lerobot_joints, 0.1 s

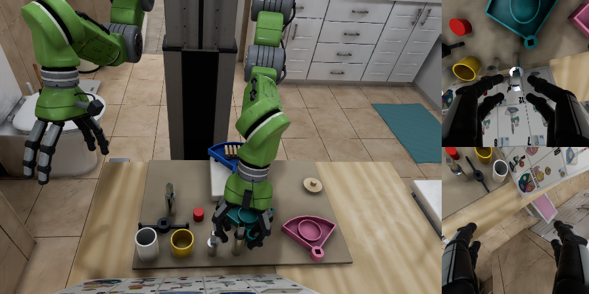R joints 8 -8 55 79 50 -135 70, 556 -266 1052, 34 -5 -94, 82 -47 32, 126, tips 18 -74 147, 18 74 147, -18 74 147, -18 -74 147. L joints -11 29 7 69 35 -106 -62, 659 76 934, 29 -9 -95, 28 96 0, 39, tips 18 28 147, 18 -28 147, -18 -28 146, -18 28 147. Torso joints 806. Base. Camera 985 -21 1497, -72 9 -68, 6 100 7
{"right_j1.pos": 8.2, "right_j2.pos": -8.2, "right_j3.pos": 55.5, "right_j4.pos": 79.2, "right_j5.pos": 50.3, "right_j6.pos": -134.7, "right_j7.pos": 70.2, "right_grip.pos": 100, "right_thumb_x.pos": 18.4, "right_thumb_y.pos": -73.9, "right_thumb_z.pos": 146.7, "right_index_x.pos": 18.4, "right_index_y.pos": 73.7, "right_index_z.pos": 146.7, "right_middle_x.pos": -18.4, "right_middle_y.pos": 73.7, "right_middle_z.pos": 146.7, "right_ring_x.pos": -18.4, "right_ring_y.pos": -73.7, "right_ring_z.pos": 146.7, "left_j1.pos": -11.1, "left_j2.pos": 29.1, "left_j3.pos": 7.2, "left_j4.pos": 68.7, "left_j5.pos": 35.5, "left_j6.pos": -106.0, "left_j7.pos": -61.6, "left_grip.pos": 31, "left_thumb_x.pos": 18.0, "left_thumb_y.pos": 27.5, "left_thumb_z.pos": 146.8, "left_index_x.pos": 18.4, "left_index_y.pos": -27.7, "left_index_z.pos": 146.6, "left_middle_x.pos": -18.4, "left_middle_y.pos": -27.7, "left_middle_z.pos": 146.5, "left_ring_x.pos": -18.4, "left_ring_y.pos": 27.8, "left_ring_z.pos": 146.8, "t1.pos": 805.7, "forward.pos": 0.0, "left.pos": 0.0, "turn_left.pos": 0.0}

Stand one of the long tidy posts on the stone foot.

{"right_j1.pos": 8.3, "right_j2.pos": -8.3, "right_j3.pos": 55.5, "right_j4.pos": 79.2, "right_j5.pos": 50.3, "right_j6.pos": -134.7, "right_j7.pos": 70.2, "right_grip.pos": 100, "right_thumb_x.pos": 18.4, "right_thumb_y.pos": -73.8, "right_thumb_z.pos": 146.7, "right_index_x.pos": 18.4, "right_index_y.pos": 73.6, "right_index_z.pos": 146.7, "right_middle_x.pos": -18.4, "right_middle_y.pos": 73.6, "right_middle_z.pos": 146.7, "right_ring_x.pos": -18.4, "right_ring_y.pos": -73.6, "right_ring_z.pos": 146.7, "left_j1.pos": -11.1, "left_j2.pos": 29.0, "left_j3.pos": 5.3, "left_j4.pos": 67.0, "left_j5.pos": 32.9, "left_j6.pos": -100.5, "left_j7.pos": -64.3, "left_grip.pos": 31, "left_thumb_x.pos": 18.1, "left_thumb_y.pos": 27.7, "left_thumb_z.pos": 146.8, "left_index_x.pos": 18.4, "left_index_y.pos": -28.1, "left_index_z.pos": 146.7, "left_middle_x.pos": -18.4, "left_middle_y.pos": -27.6, "left_middle_z.pos": 146.5, "left_ring_x.pos": -18.4, "left_ring_y.pos": 28.3, "left_ring_z.pos": 146.7, "t1.pos": 805.7, "forward.pos": 0.1, "left.pos": 0.0, "turn_left.pos": 0.0}
